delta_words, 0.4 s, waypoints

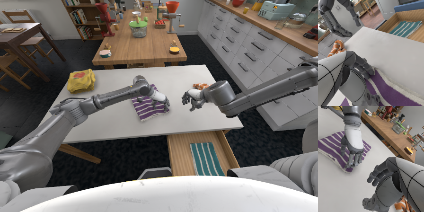R 171 499 375, -1 100 -1, -43 0 90, 39, tips 14 23 134, 25 78 135, 6 79 135, -11 79 131. L 8 596 427, 2 100 0, -100 2 9, 49, tips 13 -18 134, 25 -85 135, 6 -82 135, -12 -83 131. Base. Camera 1414, 0 80 60, 100 0 0

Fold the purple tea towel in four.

R right 0 close 1t500498500i500500500m500500500r500500500 L right 5 down 3 near 1 tipaway 0 open 19t498510500i500488500m500491500r500494500 B500500500
